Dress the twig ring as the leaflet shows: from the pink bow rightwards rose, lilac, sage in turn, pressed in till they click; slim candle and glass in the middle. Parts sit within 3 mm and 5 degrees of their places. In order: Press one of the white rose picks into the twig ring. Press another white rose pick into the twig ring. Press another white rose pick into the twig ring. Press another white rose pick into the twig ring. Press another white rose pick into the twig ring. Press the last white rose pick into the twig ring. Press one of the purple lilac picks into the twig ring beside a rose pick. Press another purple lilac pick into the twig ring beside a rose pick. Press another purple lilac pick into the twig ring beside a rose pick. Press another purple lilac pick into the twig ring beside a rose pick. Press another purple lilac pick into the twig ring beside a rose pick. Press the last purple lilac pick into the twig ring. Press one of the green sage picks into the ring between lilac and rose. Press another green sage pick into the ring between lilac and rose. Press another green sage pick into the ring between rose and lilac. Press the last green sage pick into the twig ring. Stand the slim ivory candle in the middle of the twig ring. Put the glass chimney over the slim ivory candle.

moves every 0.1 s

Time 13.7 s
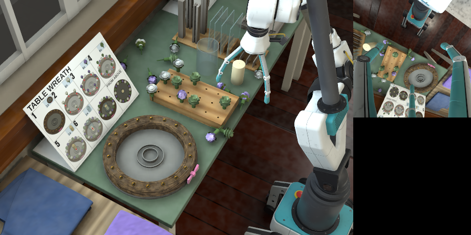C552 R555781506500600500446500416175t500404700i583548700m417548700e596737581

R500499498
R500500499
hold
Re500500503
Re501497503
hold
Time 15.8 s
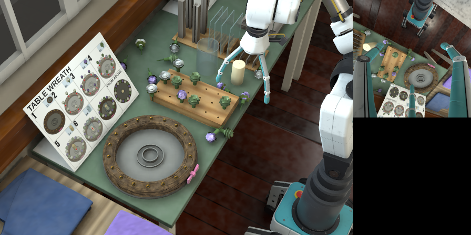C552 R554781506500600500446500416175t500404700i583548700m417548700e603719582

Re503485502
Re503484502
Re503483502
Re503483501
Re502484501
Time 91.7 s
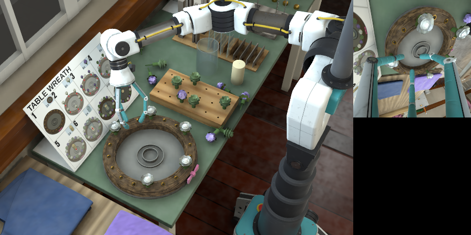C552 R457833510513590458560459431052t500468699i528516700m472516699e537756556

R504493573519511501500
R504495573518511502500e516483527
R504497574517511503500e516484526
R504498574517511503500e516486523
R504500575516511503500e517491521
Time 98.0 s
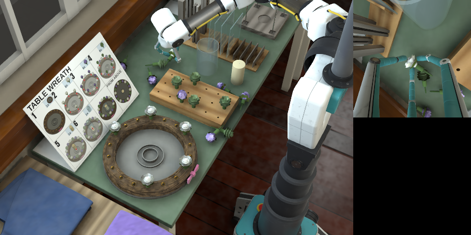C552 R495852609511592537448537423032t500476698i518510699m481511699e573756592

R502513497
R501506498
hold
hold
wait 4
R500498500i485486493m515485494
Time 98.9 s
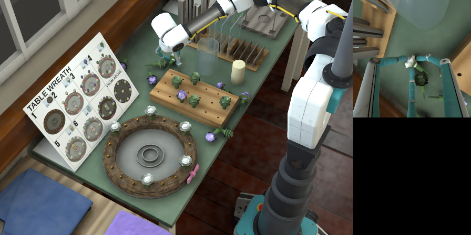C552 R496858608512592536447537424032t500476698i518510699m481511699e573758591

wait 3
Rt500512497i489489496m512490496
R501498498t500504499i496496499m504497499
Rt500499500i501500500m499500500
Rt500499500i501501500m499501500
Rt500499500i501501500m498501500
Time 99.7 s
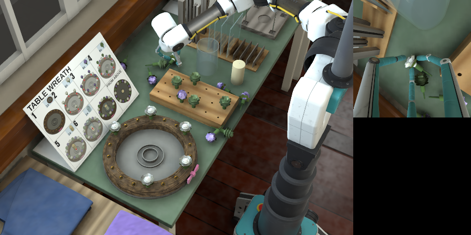C552 R496857608512592536447537424036t500473699i519511699m479511699e573758591

Rt500498500i502501500m498501500
Rt500497500i503501500m497501500
Ri503502500m497501500
Ri505503500m496503500
hold
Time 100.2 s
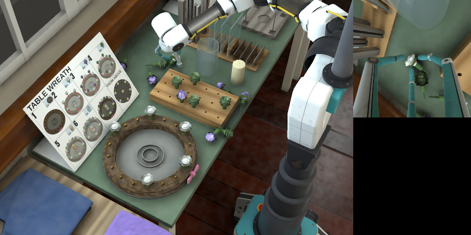C552 R496857609512592536447537424043t500470699i523513699m476512699e573758591

hold
Rt500500501i501501500
R500498499
hold
R500496498
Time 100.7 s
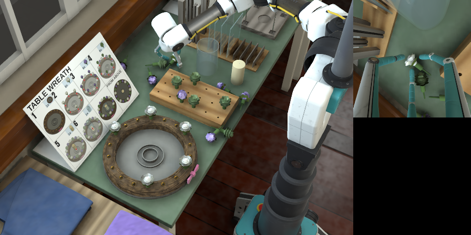C552 R496857609512592536447537424048t500470700i526515699m474515699e573758591

R500489497
R500481496500501501500m500501500
R500472498496507504500
R501467501492515509500t500497500i503502500m498502500e518485512
R503465506486525514500e526485516
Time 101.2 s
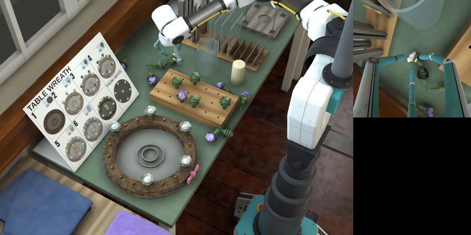C552 R495851608511594534442533426048t500470700i526515699m474515699e576754594

R505467510482532516500m498501500
R506473514478538516500
R506479516475540514500
R506489515474540511500
R505498513475537508500
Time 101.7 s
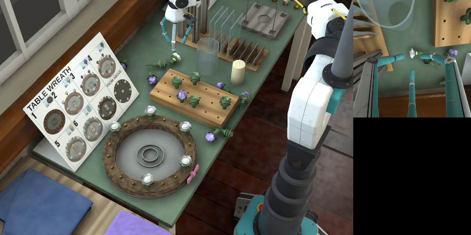C552 R497839612496600498405496468054t500467700i529517699m471517699e590752600

R504508509479530505500
R502514506484522503500e504510499
R500517500490513502500
R499517497
hold
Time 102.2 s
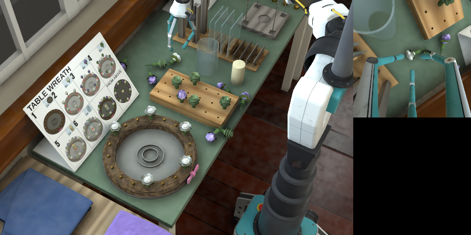C552 R497845613487597477401487501054t500467700i529517699m471517699e592756600

R500505497
hold
R501499498
hold
R501500499
R501506498500503500500
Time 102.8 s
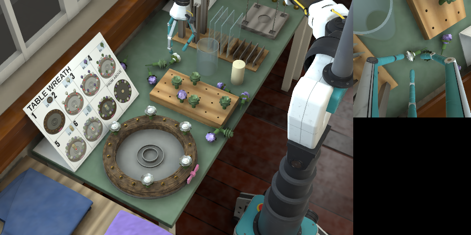C552 R497847613487597478401487501054t500467700i529517699m471517699e592757600

R503514496500507500500
R503520495501508500500
R502522494501507500500
R500519495
R499515495500502500500t500503500i498499500m502499500
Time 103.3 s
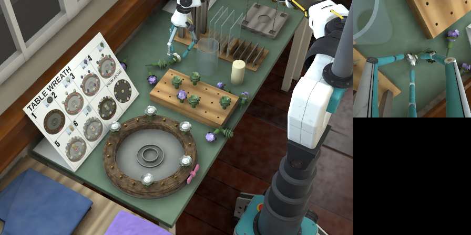C552 R497854612485597479401487510054t500467700i529517699m471517699e594761600

R499508497500501500500t500505500i496498500m504498500
Rt500505500
Rt500505500i496498500m504498500
Rt500505500i501500500m504498500
Rt500505500m504498500
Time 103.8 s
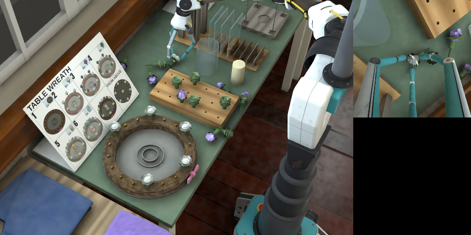C552 R497857611485597479401487511043t500474700i527515699m477514699e593762599

Rt500505500m503498500
Rt500501500m503498501
Ri501500501m503498501
Rm504497500
Rm505497500
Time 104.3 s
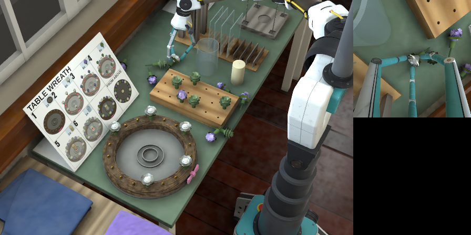C552 R497858611485597479401487511039t500476700i528516699m481511700e593762599

Rm505497500
Rt500504499i495498499m504497498
R501499498t500508498i490495498m509495496
hold
hold
Ri491494498
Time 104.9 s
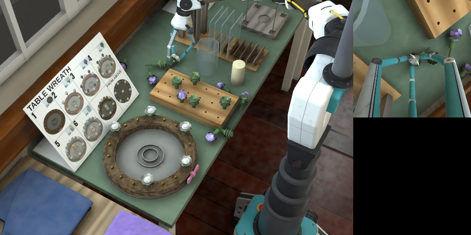C552 R497857611485597479402487511036t500478699i528516699m484509699e593762599

hold
R500498499
R501491499i491495498
R501482499
R500473494502498502500t500507498m509495497e507487505
R498466486503494504500t500508498i490494498m510494497
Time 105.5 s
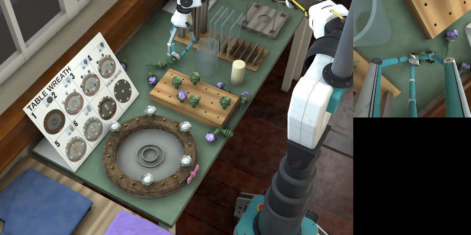C552 R497853611484597479402486511035t500478699i527515699m484509699e595760600

R493461474505488508500t500509497i488494497m511493496
R489459462507483511500t500510497i486493497m513492496
R485459452509479514500t500511497i485492496m514491495
R483460445511477515500t500511497i484490496m516490495
R481463442512476515500t500512496i483489495m517490493e508490503
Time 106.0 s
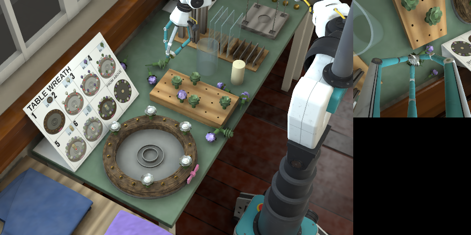C552 R491836595473595486406470483034t500479699i527516699m485509699e602754603

R480466439512477514500t500514496i481489495m518489493
R480470437513478514500t500515495i479489494m519488492
R479473435514478513500t500516495i478488493m520488492
R479476434514479513500t500511497i484491496m514491495
R477479433515479512500i483490495m516490494
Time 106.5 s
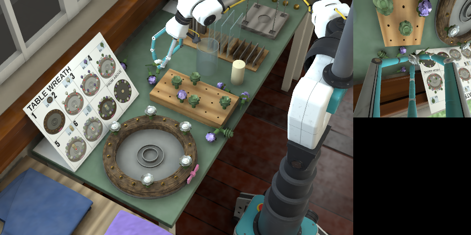C552 R481823568457590493426461446033t500480698i527516699m485509699e598752602

R477482432515480512500t500510497i484491495m515491494e470502491
R477483431516481511500
R477485431517481511500i484491496
R476487430518482511500
R476490430518482510500
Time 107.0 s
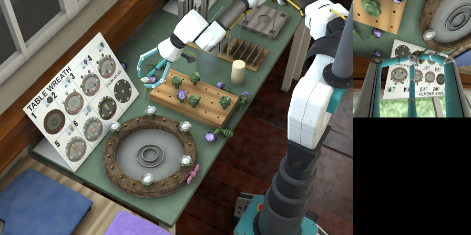C552 R469815539444583501452468418033t500479698i527516699m485509699e580754596

R476492430519482510500e449503471
R476494431520483509500e447500466
R476497431521483509500e446500460
R477500431522483509500m515492495e447500455
R477504432523483509500e449500450
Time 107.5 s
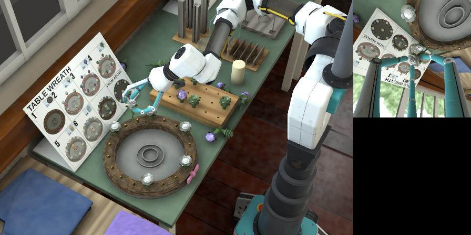C552 R457813510432573508479492402033t500479698i527516699m485509699e555754579

R478508432524484509500e450499444
R478513434525484509500e454499441
R478517436526485508500
R479521440525486507500t500511497i483490495m516491494
R483524448521489506500
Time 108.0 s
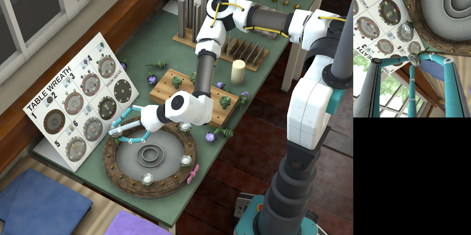C552 R446818482421559516502529404033t500479698i527516699m485509699e535754552

R487526458515492504500
R492525474509496503500t500512497i481490495m517490494
R496523486t500510497i484491495m515491494
R499515495
hold
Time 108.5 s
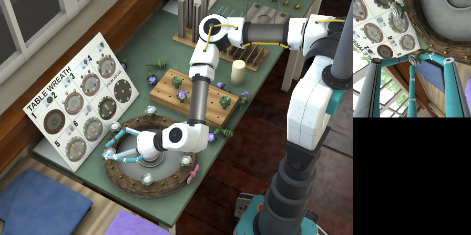C552 R441829470418553519507543410033t500479698i527516699m485509699e530760538

hold
hold
hold
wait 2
R501500500e499496500
Re499496500
